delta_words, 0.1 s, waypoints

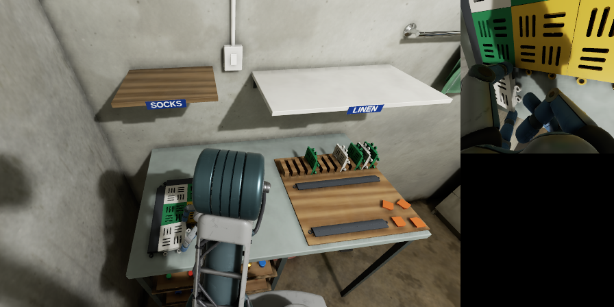R -105 702 366, -38 92 -7, 76 27 -59, 35, tips 0 -71 158, -24 0 96, 0 -17 125, -74 0 160. Base. Camera 1541, 0 67 74, 100 0 0

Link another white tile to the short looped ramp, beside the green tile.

R left 1 down 6 away 3 tipaway 0 close 14t500510500i500500502m500497496r517500501 B500500500
